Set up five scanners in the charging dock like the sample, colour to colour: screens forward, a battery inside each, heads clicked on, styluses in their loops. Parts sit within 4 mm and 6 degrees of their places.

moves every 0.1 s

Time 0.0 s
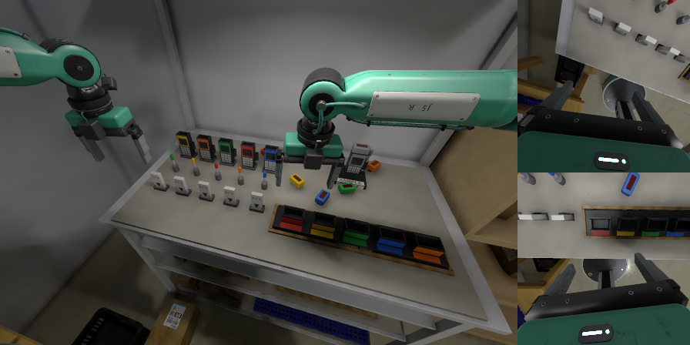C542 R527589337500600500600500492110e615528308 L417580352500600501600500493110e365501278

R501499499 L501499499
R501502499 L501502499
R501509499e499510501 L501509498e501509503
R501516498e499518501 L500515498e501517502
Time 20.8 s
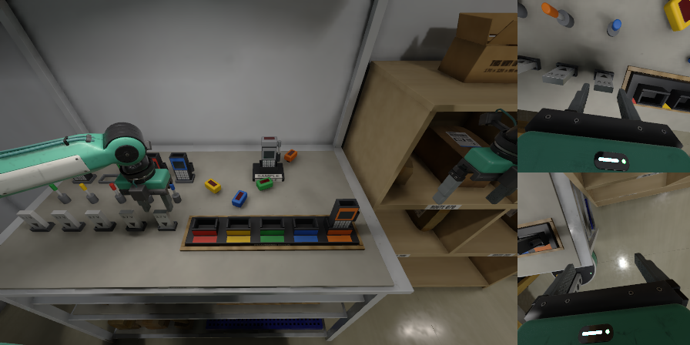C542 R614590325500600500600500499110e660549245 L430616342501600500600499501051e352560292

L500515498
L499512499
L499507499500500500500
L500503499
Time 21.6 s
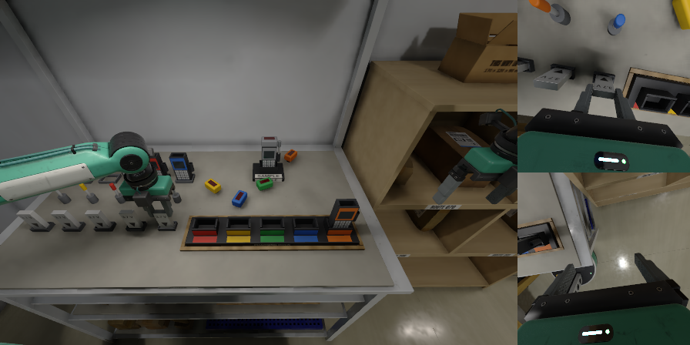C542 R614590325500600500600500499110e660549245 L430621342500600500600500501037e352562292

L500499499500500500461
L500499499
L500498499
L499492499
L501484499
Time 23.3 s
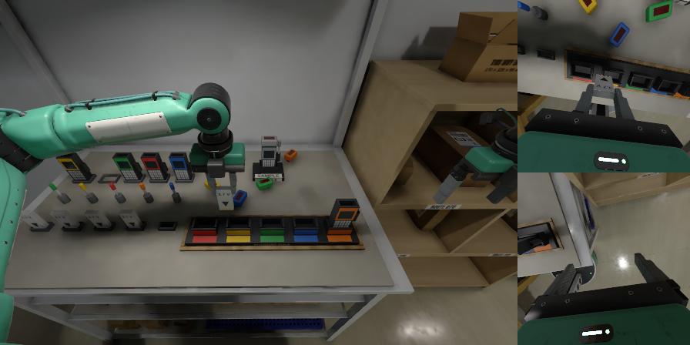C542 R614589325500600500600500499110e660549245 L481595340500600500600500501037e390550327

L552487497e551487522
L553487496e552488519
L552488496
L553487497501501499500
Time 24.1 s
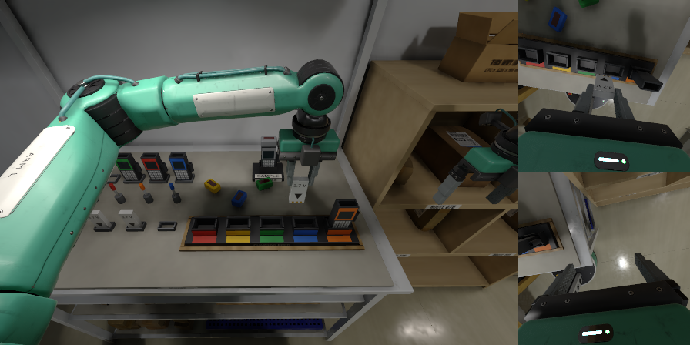C542 R614590325500600500600500499110e659549245 L527585337500600500600500500037e434541337

L552487497
L550488497
L546490497
L538495498
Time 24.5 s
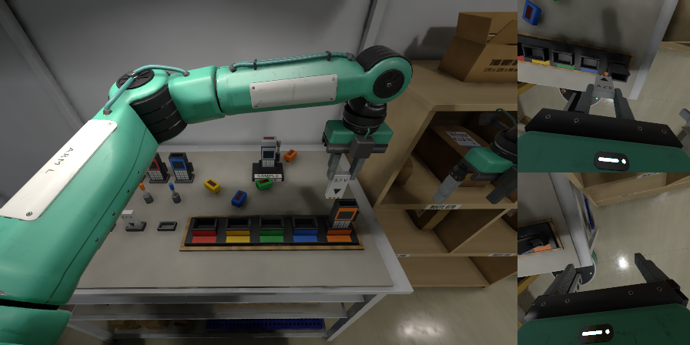C542 R613590325500600500600500499110e659549245 L548580336500600500600500500037e456538335

L525500499
L514503499
L505502499
hold
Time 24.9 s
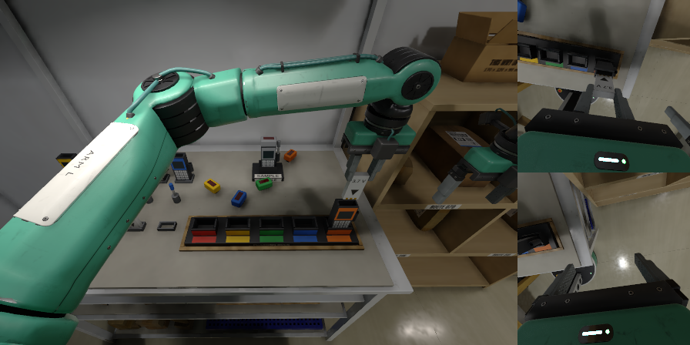C542 R613590325500600500600500499110e659548245 L556581336500600500600500500037e464538333

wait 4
L498499499
hold
hold
hold
L499505499
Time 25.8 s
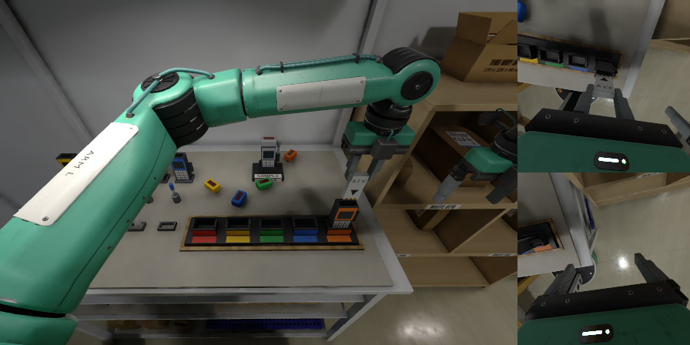C542 R613590325500600500600500499110e659548245 L556581336500600500600500500037e464538333

L499512499
R499499499 L499516499
L499516499e500506501
L499521499
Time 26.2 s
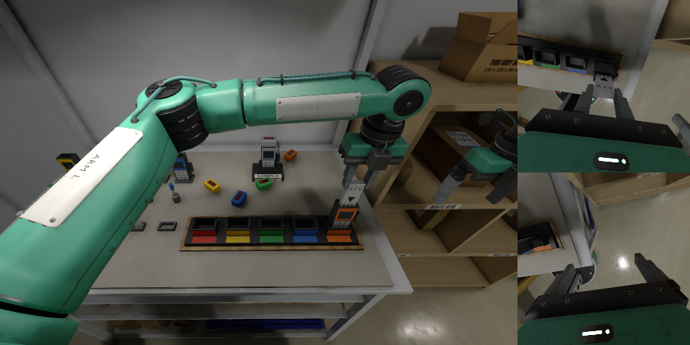C542 R613590325500600500600500499110e659549245 L556588336500600500600500500037e463541334

L499526499
L499529499
L499527499
L499519499
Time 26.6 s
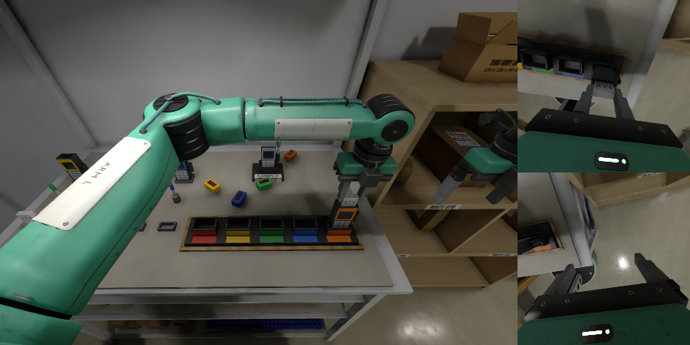C542 R613590325500600500600500499110e659549245 L556600336500600500600500500037e463548334

L499512499500500499513
L498505499
hold
L499499499
L499498499
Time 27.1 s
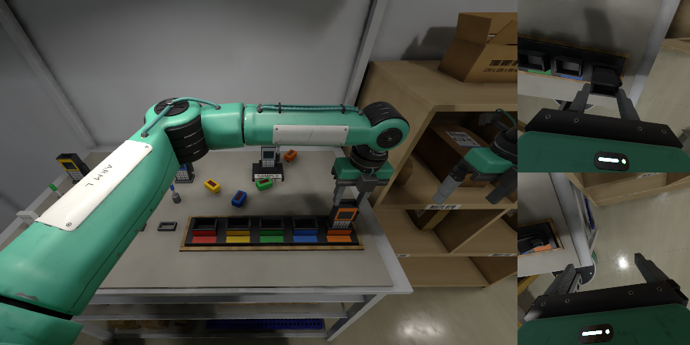C542 R613590325500600500600500499110e659549245 L556603336501600500600499500050e463550335

L497492500
L491487503
L479486508
L467489513500500500516e472492505
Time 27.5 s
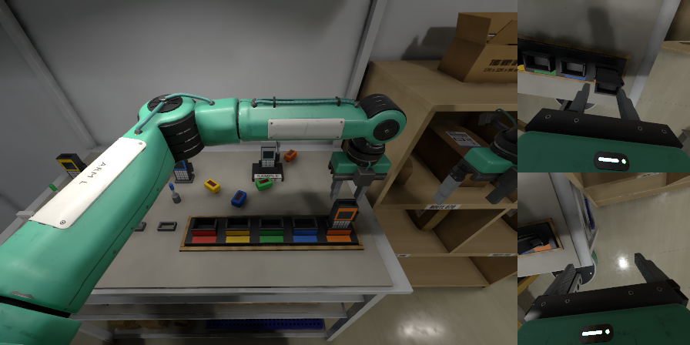C542 R613590325500600500600500499110e659549245 L552599338501600500600499500050e459548336

L457494518
L450499521
L448501521
L449501521
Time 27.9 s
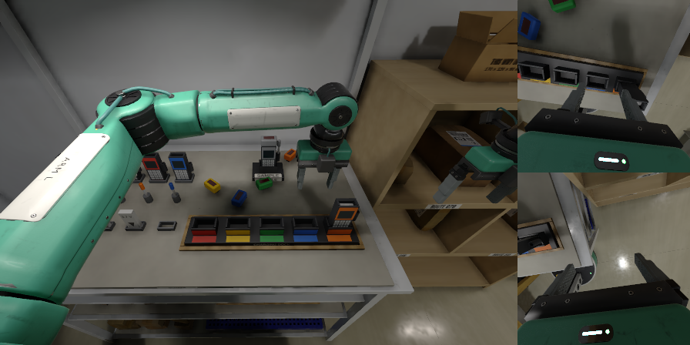C542 R613589325500600500600500499110e659548245 L533597347501600500600499500066e440547338

L448501522e454500499
L448501522e456501497
L448501522e457503495
L449502521e459504493
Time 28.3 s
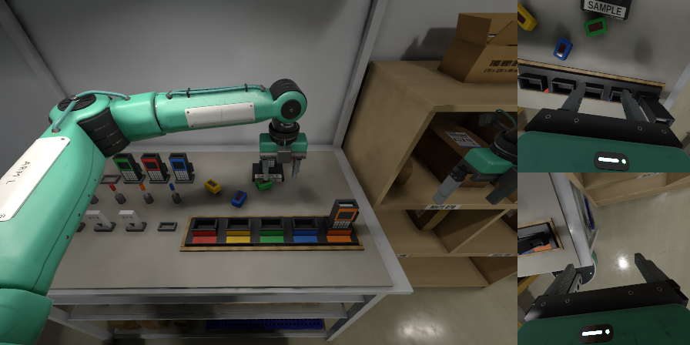C542 R614590325500600500600500499110e659549245 L512599357501600500600499500066e420549337

L448501523
L448500523
L448501522
L448501523
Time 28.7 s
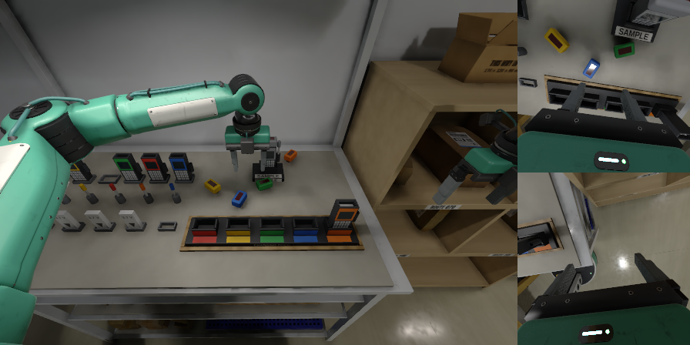C542 R614590324500600500600500499110e660549244 L491600367501600500600499500066e403550333

L448501523e468502487
L448501523e470500486
L449501522
L448501522
